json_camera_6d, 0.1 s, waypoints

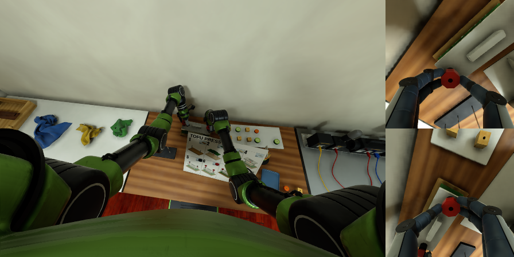R 109 -10 964, 0 47 88, 35 82 -44, 26, tips 0 -21 145, 12 22 147, -12 23 147. L -58 -43 983, 0 48 88, 50 76 -41, 27, tips 0 25 145, 12 -19 146, -12 -19 147. Base. Camera 956, 0 -47 -88
{"right": {"position": [0.109, -0.010, 0.964], "rotation": [0.936, -0.310, 0.164, 0.351, 0.824, -0.445], "gripper": 0.026, "thumb": [0.000, -0.021, 0.145], "index": [0.012, 0.022, 0.147], "middle": [-0.012, 0.023, 0.147]}, "left": {"position": [-0.058, -0.043, 0.983], "rotation": [0.866, -0.438, 0.242, 0.500, 0.762, -0.411], "gripper": 0.027, "thumb": [0.000, 0.025, 0.145], "index": [0.012, -0.019, 0.146], "middle": [-0.012, -0.019, 0.147]}, "base": [0.000, 0.000, 0.000]}

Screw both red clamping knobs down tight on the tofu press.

{"right": {"position": [0.108, -0.010, 0.962], "rotation": [0.923, -0.339, 0.181, 0.385, 0.812, -0.439], "gripper": 0.026, "thumb": [0.000, -0.022, 0.145], "index": [0.012, 0.022, 0.147], "middle": [-0.012, 0.024, 0.146]}, "left": {"position": [-0.057, -0.042, 0.982], "rotation": [0.846, -0.469, 0.252, 0.533, 0.743, -0.406], "gripper": 0.026, "thumb": [0.000, 0.026, 0.144], "index": [0.012, -0.020, 0.146], "middle": [-0.012, -0.020, 0.146]}, "base": [0.000, 0.000, -0.001]}
